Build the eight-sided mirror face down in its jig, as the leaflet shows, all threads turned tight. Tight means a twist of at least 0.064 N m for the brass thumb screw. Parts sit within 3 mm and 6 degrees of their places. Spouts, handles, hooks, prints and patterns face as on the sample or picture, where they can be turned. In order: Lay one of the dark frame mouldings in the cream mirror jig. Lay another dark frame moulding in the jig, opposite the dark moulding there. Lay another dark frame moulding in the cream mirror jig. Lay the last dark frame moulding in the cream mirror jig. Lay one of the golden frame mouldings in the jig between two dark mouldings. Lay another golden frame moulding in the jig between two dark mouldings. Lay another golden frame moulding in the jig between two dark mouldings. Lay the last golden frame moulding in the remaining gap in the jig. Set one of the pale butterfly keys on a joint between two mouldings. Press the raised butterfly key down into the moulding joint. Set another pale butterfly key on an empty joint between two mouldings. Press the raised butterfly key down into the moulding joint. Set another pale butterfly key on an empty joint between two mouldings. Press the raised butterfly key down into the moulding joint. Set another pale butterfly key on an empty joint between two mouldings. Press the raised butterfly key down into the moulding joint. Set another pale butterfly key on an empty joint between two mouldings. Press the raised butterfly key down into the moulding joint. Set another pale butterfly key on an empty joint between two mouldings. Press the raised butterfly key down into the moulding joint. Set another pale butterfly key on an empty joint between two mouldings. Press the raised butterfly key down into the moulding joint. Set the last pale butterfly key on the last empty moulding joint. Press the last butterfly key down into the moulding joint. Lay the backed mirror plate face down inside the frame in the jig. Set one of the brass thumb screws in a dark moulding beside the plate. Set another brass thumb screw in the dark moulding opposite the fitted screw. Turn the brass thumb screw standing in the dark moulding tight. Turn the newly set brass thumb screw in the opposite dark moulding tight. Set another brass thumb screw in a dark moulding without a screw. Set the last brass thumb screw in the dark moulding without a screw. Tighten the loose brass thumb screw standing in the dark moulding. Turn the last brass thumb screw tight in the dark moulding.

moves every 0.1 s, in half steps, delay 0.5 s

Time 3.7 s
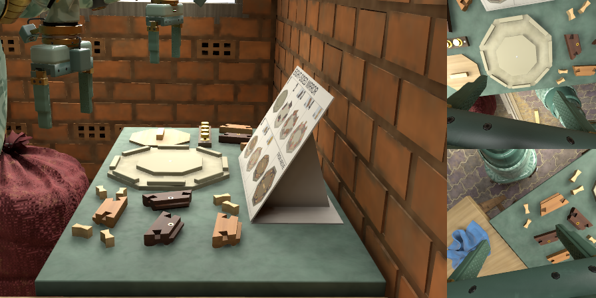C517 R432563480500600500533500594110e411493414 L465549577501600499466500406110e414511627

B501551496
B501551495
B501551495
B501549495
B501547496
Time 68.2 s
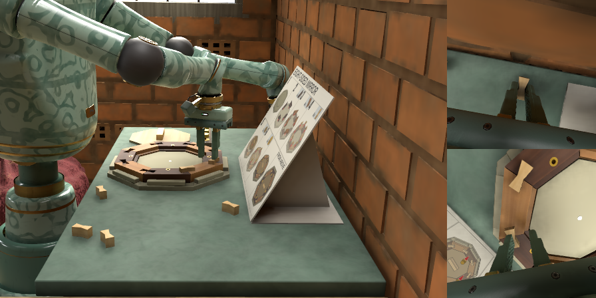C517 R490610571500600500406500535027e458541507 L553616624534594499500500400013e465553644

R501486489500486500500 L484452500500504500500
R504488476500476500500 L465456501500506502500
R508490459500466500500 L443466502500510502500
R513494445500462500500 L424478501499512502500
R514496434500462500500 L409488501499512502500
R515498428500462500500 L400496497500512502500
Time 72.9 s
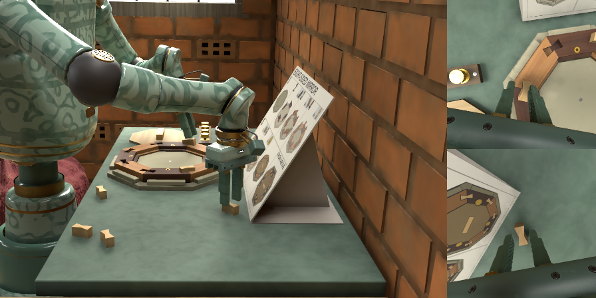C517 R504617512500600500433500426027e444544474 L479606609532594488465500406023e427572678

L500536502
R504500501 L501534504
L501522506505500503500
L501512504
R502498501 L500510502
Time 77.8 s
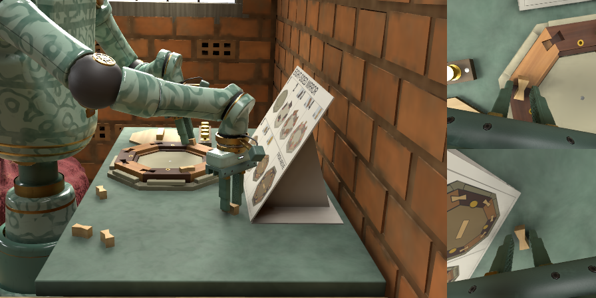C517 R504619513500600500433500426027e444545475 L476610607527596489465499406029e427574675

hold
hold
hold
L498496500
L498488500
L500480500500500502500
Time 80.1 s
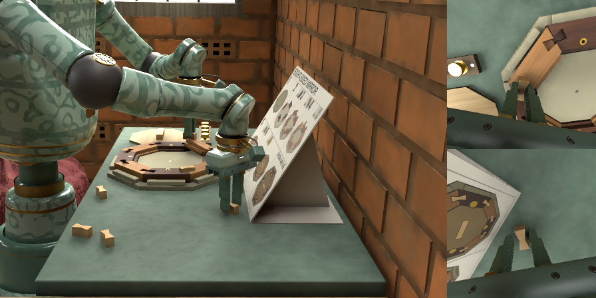C517 R504619513500600500433500426027e444545475 L477605607501600499464499407013e442567670

hold
hold
hold
hold
L500496500
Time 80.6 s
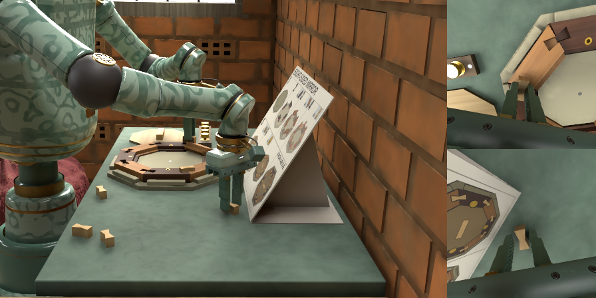C517 R504619513500600500433500426027e444545475 L477608607501600499465499406012e440570669

L500492500
L498488500
L496486501
L498490500
hold
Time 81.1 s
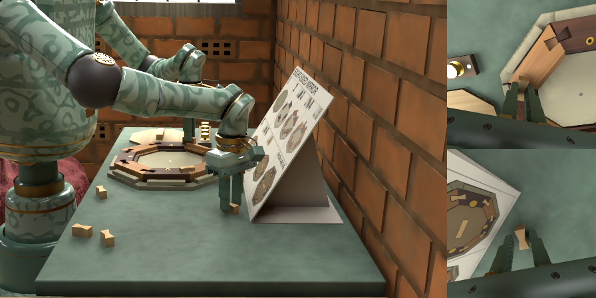C517 R504619513500600500433500426027e444545475 L477608607501600499465499406012e440570669

hold
hold
L500502500
L500504500
L498506499
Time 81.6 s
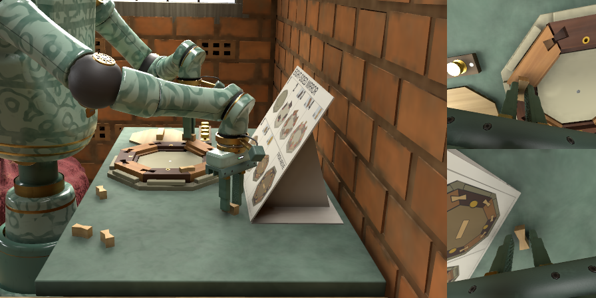C517 R504619513500600500433500426027e444545475 L476606607501600499464499407012e441568670

L498506499
L500508500
L500508500
L500506500
L498506500
hold
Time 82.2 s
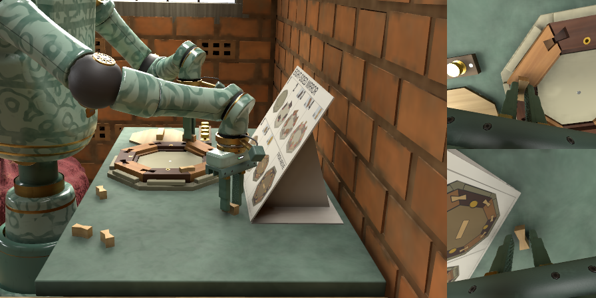C517 R504619513500600500433500426027e444545475 L476607607501600499465499406012e441569669

hold
L498496499
L500488498
L503484497500508500500
L507486494500516500500
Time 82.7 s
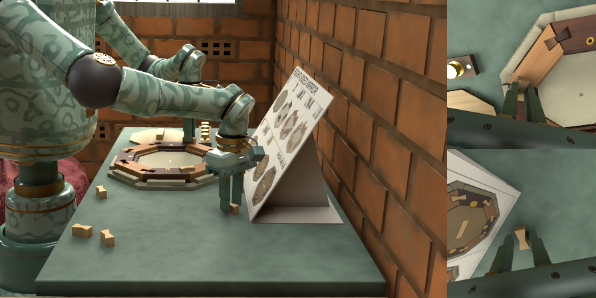C517 R504619513500600500433500426027e444545475 L476608607501600499465499407013e440570669

L514488488500526500500
L520490480500532498500e512506476
L527494470498536499500e512510466
R501502498500502502500 L536498462495538497500e512512460
L535498458496538499500e512510458
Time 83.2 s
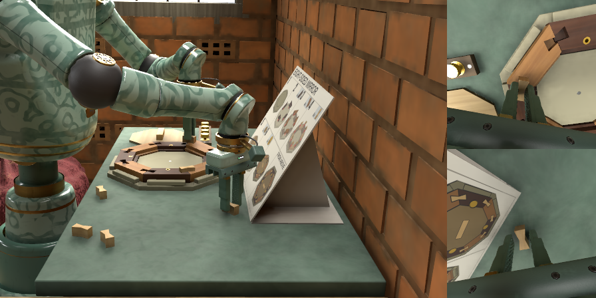C517 R504619513500600500433500426027e444545475 L477606607501600499461499408012e442568669

L531500461498538499500
L529498470498536499500
L528498474498534499500
L528498474500534498500
L525500475500534500500
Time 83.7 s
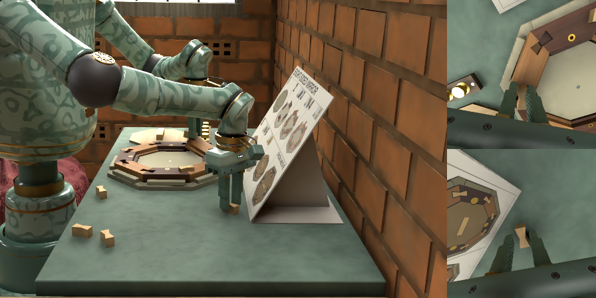C517 R504619513500600500432499427027e444545475 L483605602500600499437500422016e447569661

L520500480500530500500
L515498486500524498500e502504477
hold
L501500498500504500500
hold
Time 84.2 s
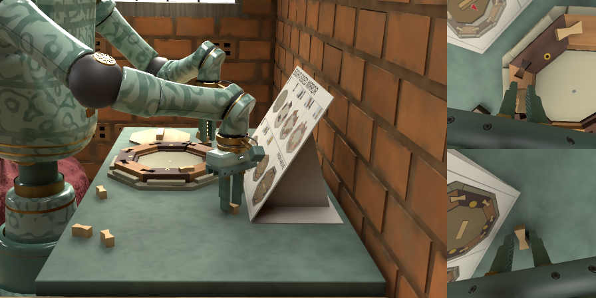C517 R504619513499600500432499427027e445545475 L491605594501600499416500446015e450569651

hold
L489498497497492495500
L477498489491484488500
L461498483486478485500
L449498480484476486500
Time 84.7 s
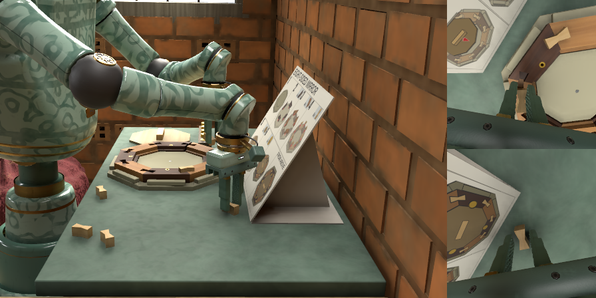C517 R504619513499600500432499427027e445545475 L493605591501600499409500459015e451569648

L443500478484476487500
L442502476482476488500e442534509
L445506477482476488500
L451510479481478488500
L461516483481480488500
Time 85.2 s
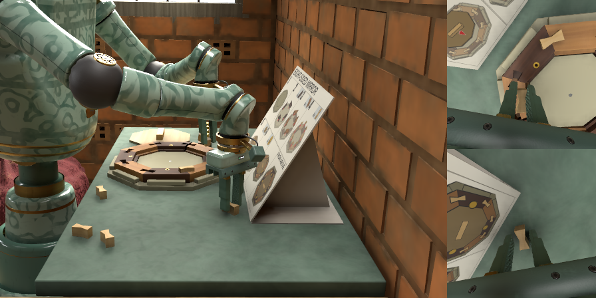C517 R504619513499600500432499427027e445545475 L488604589509599492415504448015e444574652

L472518487483480490500
L486520493485484491500
L497518497490492494500
L500516500495496497500
L498514500
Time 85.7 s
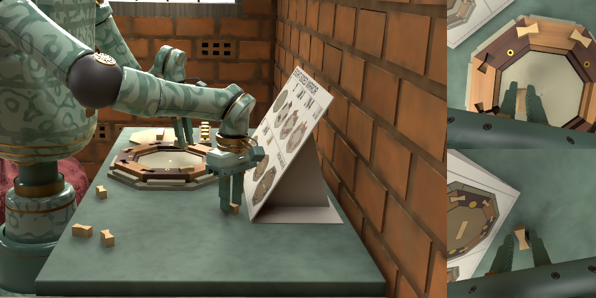C517 R504619513499600500432499427027e445545476 L474606583523595479428502430015e428582655

L498508500
hold
hold
L500500500500500500540
L500498500
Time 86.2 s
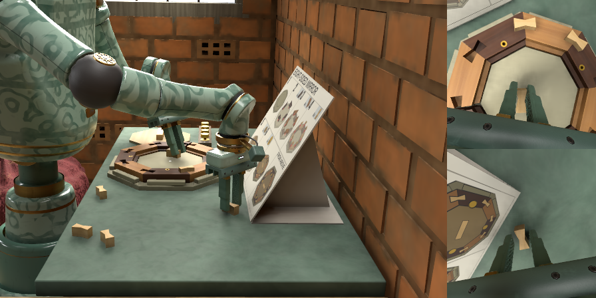C517 R504619513499600500432499427027e445545476 L471611581531591473436499423015e422583658

hold
L500494500
L500488500
L500480502500500502500
L504478507506502507500
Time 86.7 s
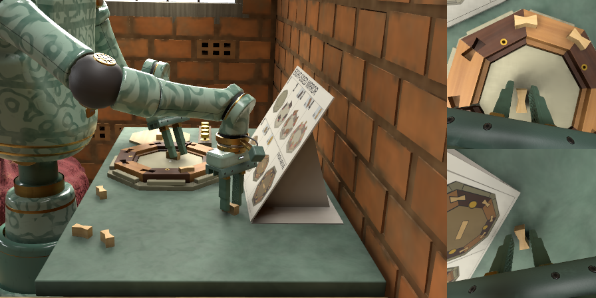C517 R504619513499600500432499427027e445545476 L471611581531591473436499423055e422583658

L512480515511502512500
L525486533517502518500
L537492546522504523500
L545498555523506525500
L547504556522504523500
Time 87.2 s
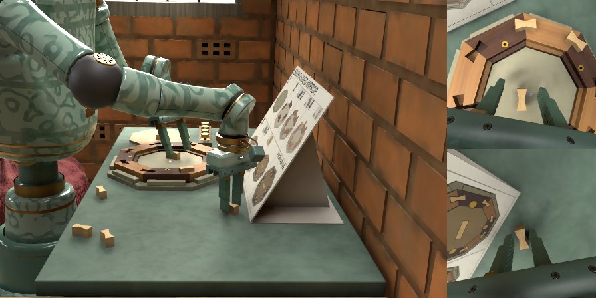C517 R504619513500600500432499427027e445545476 L472608582529592474436499424055e424583657

L540506550520504522500
L528508538515504519500e546468509
L516516521509502510500e525480510
L504524509e503496505
L499524502
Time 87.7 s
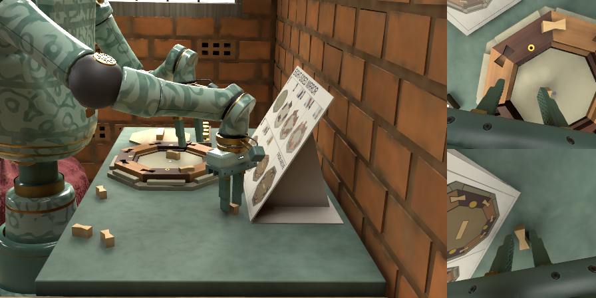C517 R504619513500600500432499427027e445545476 L481607594509599491433500426055e437577655

L498520499
hold
hold
hold
L499500502500500500460
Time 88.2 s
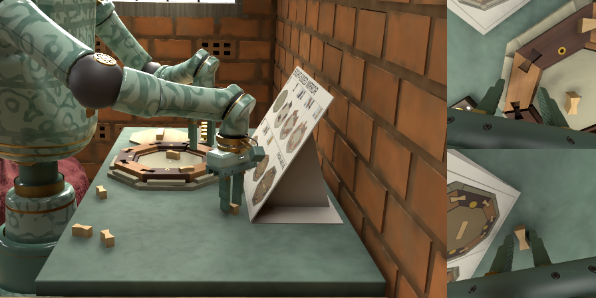C517 R504619513500600500432499427027e445545475 L485612599501600499431500427055e443574657

L500500502500500500460
L500500500500500500460
L500500500500500500490
L498500500500500500490
L498500500500500500490
L497500503
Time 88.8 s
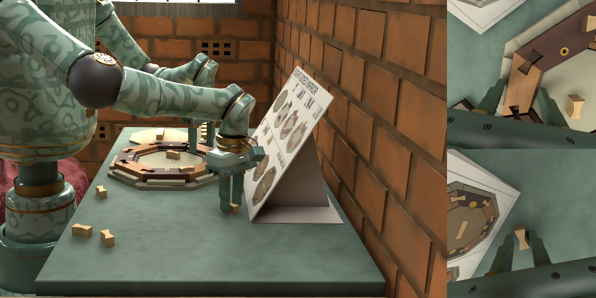C517 R504619513500600500432499427027e445545475 L485613599501600499432500427041e442574656

hold
hold
hold
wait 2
L500498500502500500514
hold
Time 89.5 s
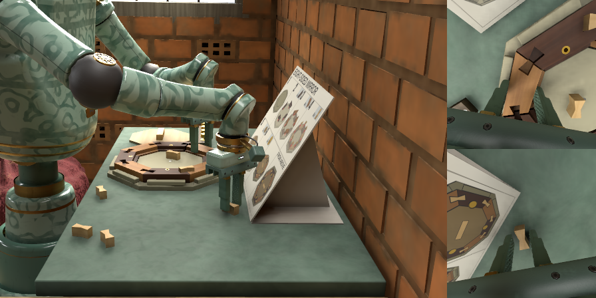C517 R504619513499600500432499427027e445545475 L485613599501600498431499427041e442574657

L498496500
L498496500
L500490500
L500484500500498500500
L496482501500492500500
L490482502500484500500
L483484504498474500500
L475488508498468500500
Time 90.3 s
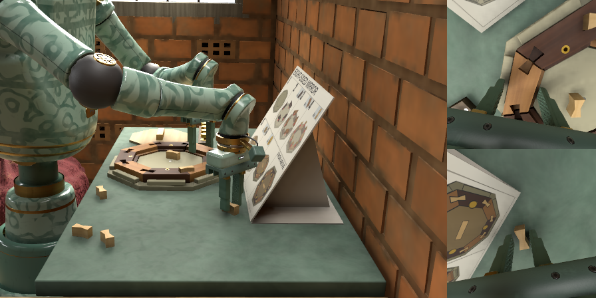C517 R504619513500600500432499427027e445545475 L485612599501600499431500427055e442574657

L468494512500466500500e487500522
L464498513500468500500e483502523
L462498514500468500500e484500525
L460498514500466502500e484498527
L460500514500466502500
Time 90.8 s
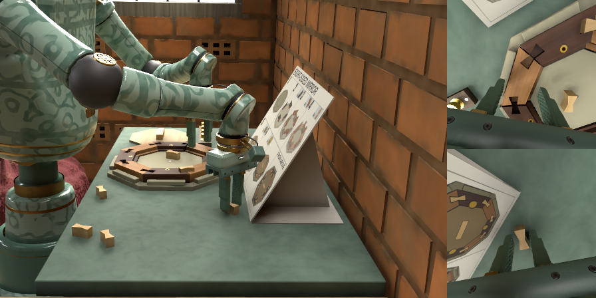C517 R504619513499600500432499427027e445545475 L483608600501600499443499418055e443572661

L460500514500466500500
L462500514500466500500
L466500513500468500500
L473500509500472502500
L479502507500476502500
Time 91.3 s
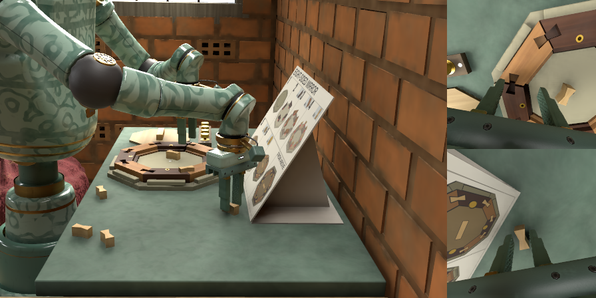C517 R504619513499600500432499427027e445545476 L473607604501600499470499404055e439572667

L488512503500486500500
L494524501e476518496
L500524500e477518491
L500520500e484512494
Le491506498
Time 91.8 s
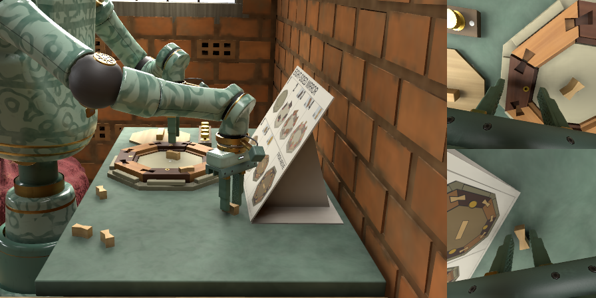C517 R504619513499600500432499427027e445545476 L465608607501600499499499400055e436570673

hold
hold
L500500500500500500460
L500500500500500500460
L500500500500500500460
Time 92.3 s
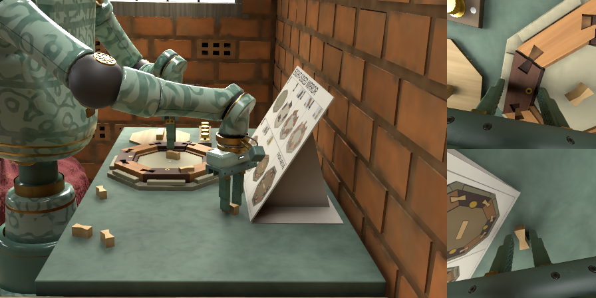C517 R504619513500600500432499427027e445545476 L464613607501600499503499400055e431574671

hold
hold
L502500500
L504500501
hold
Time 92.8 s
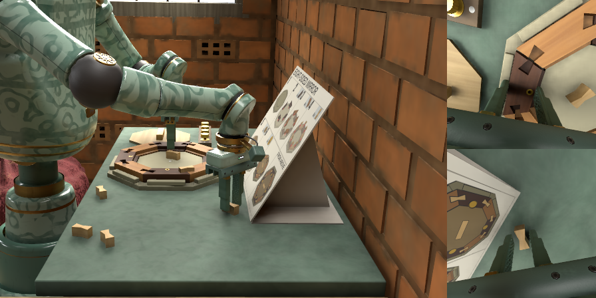C517 R504619513500600500432499427027e445545476 L464613607501600499503499400041e431574671

L502500500
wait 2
L500498500500500500512
hold
L500496500
L500494500
L500484500
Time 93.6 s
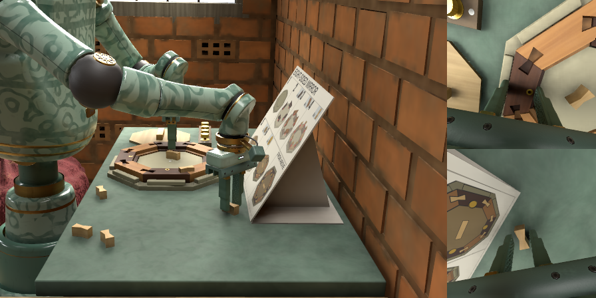C517 R504619513500600500432499427027e445545476 L465613607501600499503499400041e432574671

L500474498
L500464494500508500500
L502462485500516500500
L503468470500524500500
L503478456500530500500
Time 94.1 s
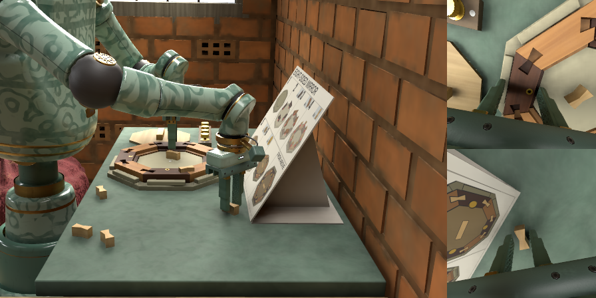C517 R504619513500600500432499427027e445545476 L465611607501600499503499400053e433573672

L506488445500534500500e544490456
L507494438500534500500e543492450
L506496436500532500500e540490448
L505498441500532500500e533492450
L506498453498528500500
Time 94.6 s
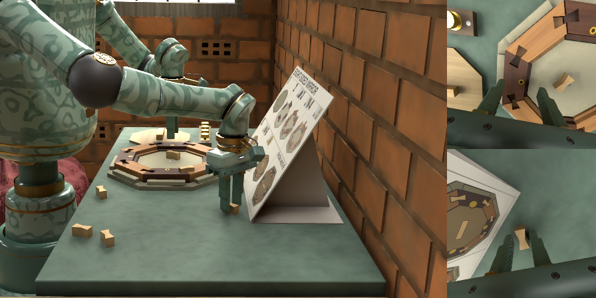C517 R504619513500600500432499427027e445545476 L465603601501600499486499401053e442569668

L504500466498524500500
L501500481500514500500
hold
hold
L498498500
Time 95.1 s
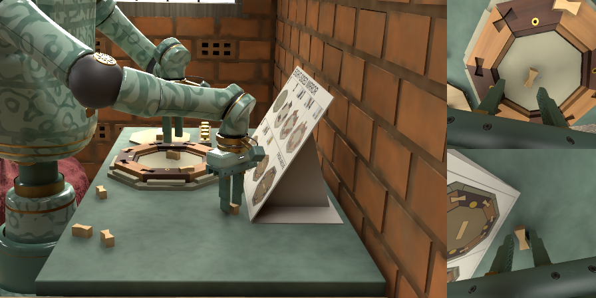C517 R504619513500600500432499427027e445545476 L467603586501600499458499409053e451567655

hold
L498502500500500500477
L498516500
L496528501
L496534501
L498532500
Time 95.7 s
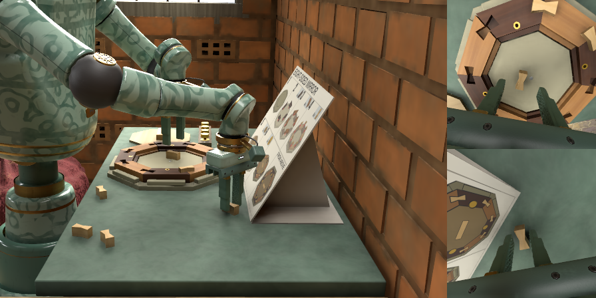C517 R504619513499600500432499427027e445545476 L467602583501600499452500412053e452567653

L500524500
L498516500e483514498
L498508500
hold
hold
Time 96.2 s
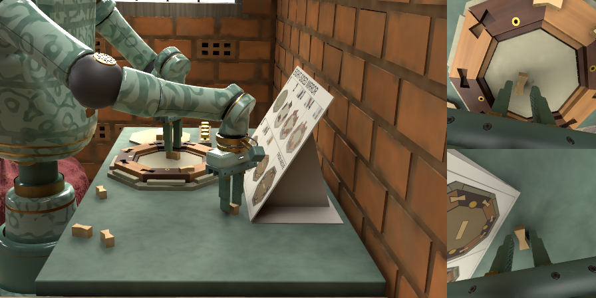C517 R504619513499600500432499427027e445545476 L467609583500600499452499412030e448571652

L500498500500500500469
hold
hold
hold
L498498500
L500484500
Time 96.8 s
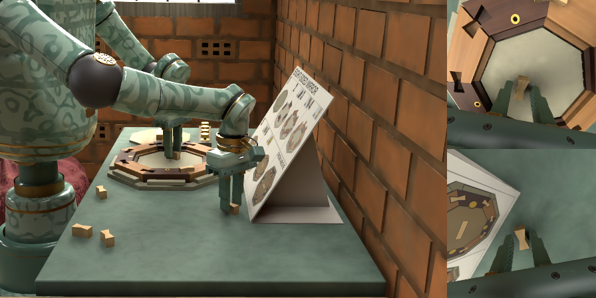C517 R504619513499600500432499427027e445545476 L467611583501600499452499412030e445573652

L500470502
L504466509500498500500
L508472523500494500500
L515478544500492500500
L522484560500490500500e493486551
L527492574500488500500e481492556
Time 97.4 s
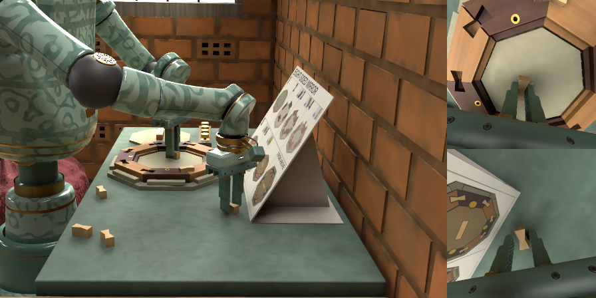C517 R504619513499600500432499427027e445545476 L467609584501600499452500412012e448571652

L531500579500488500500e476492558
L526504568500490502500e478492549
L519506549500492500500
L509504527
hold
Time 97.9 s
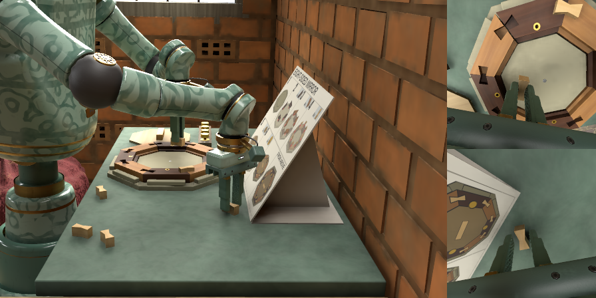C517 R504619513499600500432499427027e445545476 L471603594501600499458499409012e448567663

hold
hold
L500510500
L500522500502500501500
L498522500
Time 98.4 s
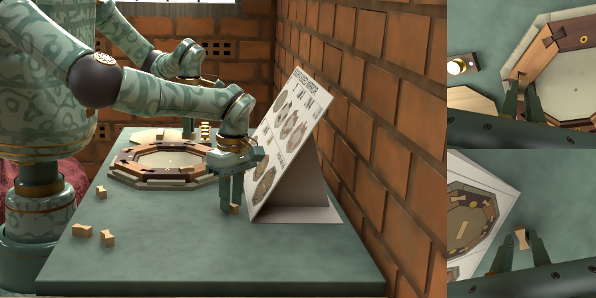C517 R504619513500600500432499427027e445545476 L476604607501600498465499407012e444566671

L498516499
L500512498
L500510500
hold
L498506500
